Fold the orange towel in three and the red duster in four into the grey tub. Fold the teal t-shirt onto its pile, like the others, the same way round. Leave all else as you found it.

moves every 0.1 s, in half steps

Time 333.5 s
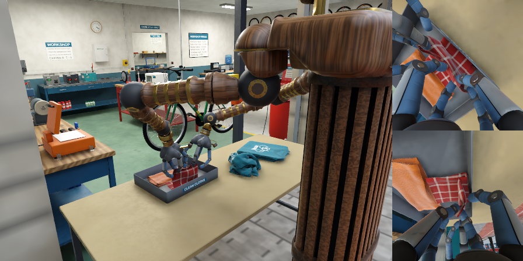C517 R491666613463587468487461409000t500494681i547500678m500513681r453500679e617571632 L467667591522596518566499425000t500503675i548500679m500484676r453500679e442543489

R478532524495512498500 L472532525497500504500
R482536522496512495500 L476534523e521534539
R483534524496512495500 L477534522498500505500
R481536525496512497500 L475534521
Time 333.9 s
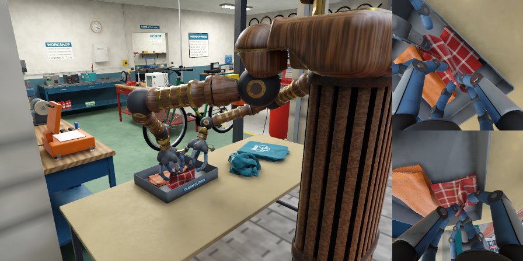C517 R486674619463587467478457412000t500494681i547500678m500513681r453500679e611577628 L462675597520597516566499425000t500503675i548500679m500484676r453500679e446550496

R480536523496512497500e460520477 L475534521
R480536523496512497500e457518476 L477536520497498504500
R481534525496512497500e455522473 L478536520
R486534520495510498500e457522472 L478534520500500504500
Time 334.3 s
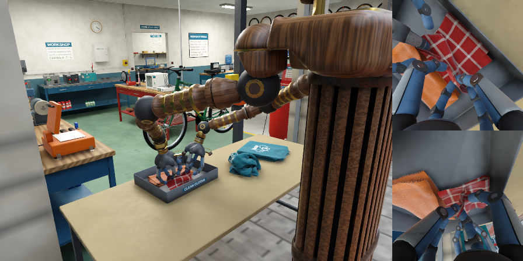C517 R481683624462586466470454416000t500494681i547500679m500513681r453500679e603581624 L457684602519597515566499425000t500503675i548500679m500484676r453500679e451558502

R488532517495510498500 L481530516500500504500
R489522514499508498500 L485522510
R494514510499506498500 L489514505
R498506505 L494506501
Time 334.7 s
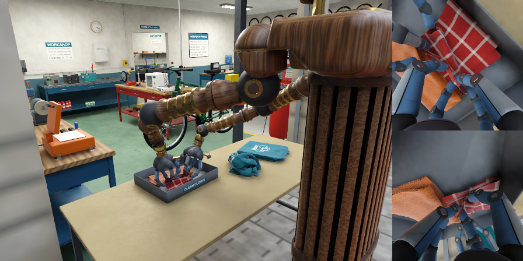C517 R478688626461586466465452419000t500494681i547500679m500513681r453500679e597584620 L454689605518597515566499425000t500503675i548500679m500484676r453500679e455564506

hold
hold
hold
R498498510497504495500 L493498504495500498500
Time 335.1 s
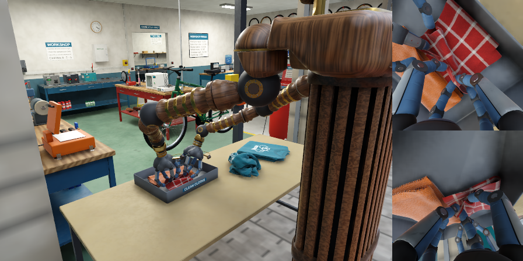C517 R478688626462586466465452420000t500494681i547500679m500513681r453500679e597584619 L454689605518597514566499425000t500503675i548500679m500484676r453500679e455564506

R494498519493506490500 L487500511488502493500
R491498522490508489500 L486502512486502489500
R490498520490508489500 L487500509487502491500
R492496520493506490500 L488498508488502493500
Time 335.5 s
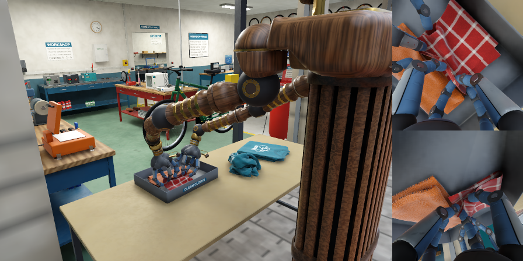C517 R475688631466586461457449426000t500494681i547500679m500513681r453500679e585584614 L451689608526597505564486425000t500502674i549499679m501483676r453500679e465570516

R495494516493506490500 L493498504490502494500t500488491
R500494509 L500498496494500496500
hold
R508494498502502499500
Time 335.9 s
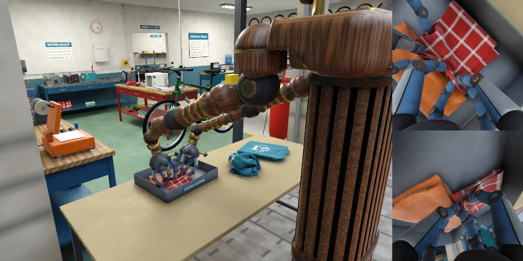C517 R474688633468585459454448428000t500494681i547500679m500513681r453500679e574582607 L451690609529596501564482425000t500502674i549499679m501483676r453500679e476575525

L502494490
hold
hold
Lt500513503m499493500
hold
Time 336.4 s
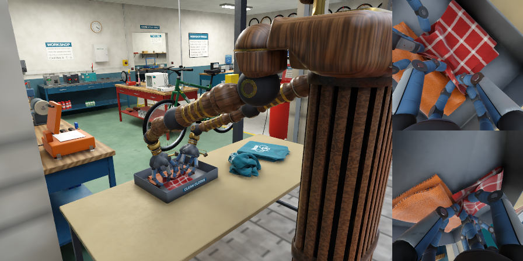C517 R474688633468585459453448428000t500494681i547500679m500513681r453500679e574582607 L450690609528596501564482425005t500507675i550499679m501482675r453500679e476575525

Lt500511503
Lt500502499m499491501
Lm499491501
Lt500500499m500490502
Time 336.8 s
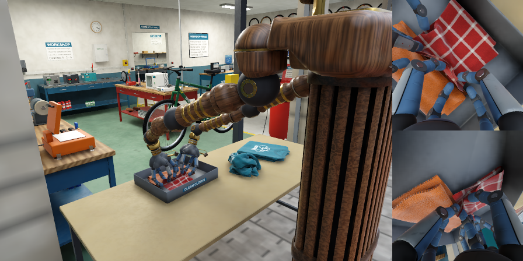C517 R474688633468586459453448428000t500494681i547500678m500513681r453500679e574582607 L450690608528596501564482425021t500513675i552499680m500472676r453500679e476575525

Lt500504503m500489502
Lm500488502
Lt500503503
hold
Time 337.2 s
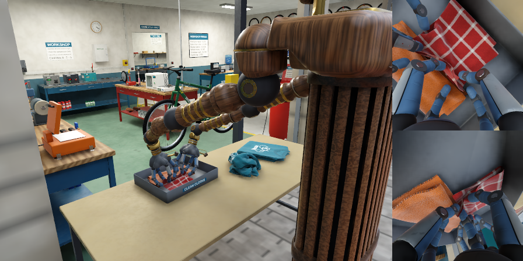C517 R474688633468586459453448428000t500494681i547500678m500513681r453500679e574582607 L450690608528596501564482425038t500517679i552499680m500459679r453500679e476575525

R506492495500500500500
Lm500499500
R506494495
Rt500516489m500475483
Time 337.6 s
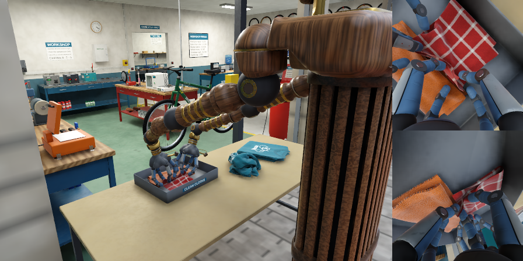C517 R474688633469585459453448428000t500494681i547500679m500513681r453500679e574582607 L450690608528596501564482425039t500517679i552499680m500458679r453500679e476575525

Rt500490501m500507501
hold
Rt500490501m500507501
Rt500490500m500507500
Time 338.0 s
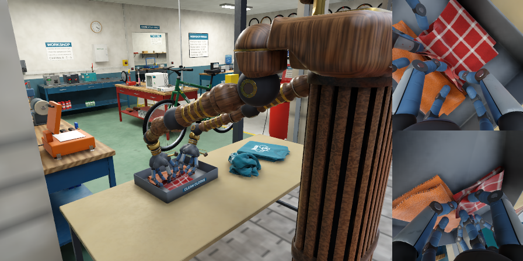C517 R474688633468586459453448428016t500484681i547500678m500519681r453500679e574582607 L450690608528596501564482425039t500517679i548500679m500458679r453500679e476575525

Rt500490500m500508501
Rt500490499m500505500
Rt500490498m500501498
Rt500492498
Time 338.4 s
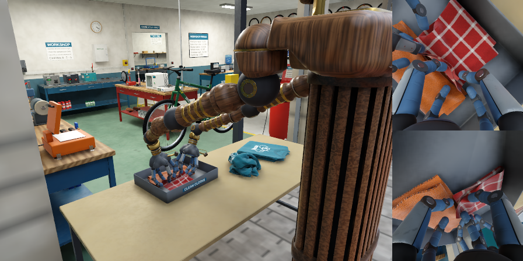C517 R474688633468586459453448428032t500471679i547500678m500523680r453500679e574582607 L450690608528596501564482425039t500517679i548500679m500458679r453500679e476575525

hold
hold
hold
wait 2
R508480498503502501500 L501480497504500503500
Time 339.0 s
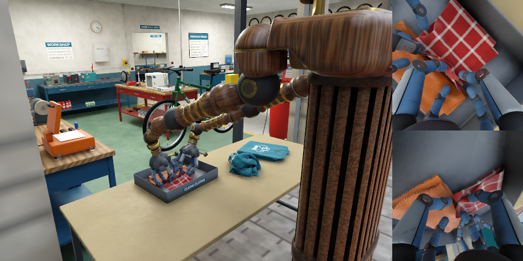C517 R474688633468586459453448428035t500468679i547500679m500522679r453500679e574582607 L450690609528596501564482425039t500517679i548500679m500458679r453500679e476575525

R510466502505502502500 L496466502508500507500
R514456506506502504500 L494454501511500508500
R517448507508504503500e552476546 L496448495512500510500e445450460
R520440510510506502500e552466546 L496442493512500512500e447442459
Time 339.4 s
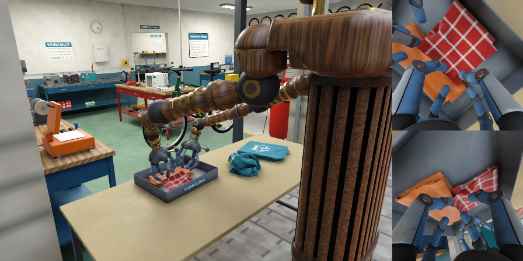C517 R476678636466587466452452427035t500468679i547500678m500522679r453500679e588579619 L448680609520598508565493424039t500517679i548500679m500458679r453500679e461564515

R527432509510508497500e552458546 L497434484511500513500e453438459
R532428506511512495500e551450544 L496428473508502512500e453434454
R538430506513514494500e549444541 L496430464508502512500e455432453
R542436504513512494500e544444534 L498436461508502512500e465434455
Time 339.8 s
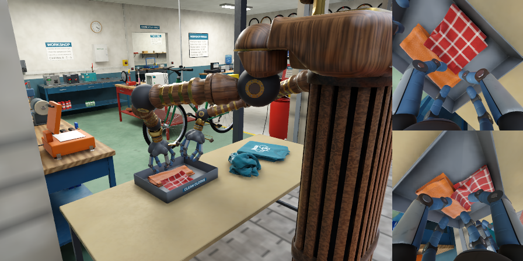C517 R484664638466591478443461427035t500468679i547500679m500522679r453500679e603566630 L447665604510598515564505423039t500517679i548500679m500458679r453500679e449547503

R547448499512512492500 L503446456505506511500e473442460
R551458495513514491500 L507454454503510512500e481448469
R558464491513514491500 L512460452502510513500
R566466485513512491500 L516464446500510513500
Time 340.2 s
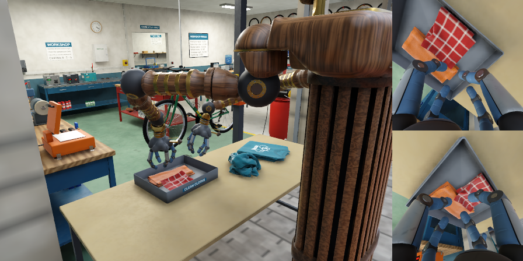C517 R496655637470595491434473431035t500468679i547500679m500522679r453500679e614553637 L448656593502598518558514420039t500517679i548500679m500458679r453500679e443531493

R568474480512510492500 L518470446501510511500
R565480479512510492500e528460511 L519476448500508509500e494460478
R553488481510508493500e516468505 L516484456499506507500e499470489
R538494486506506495500e508482503 L513490467501506506500e499484494
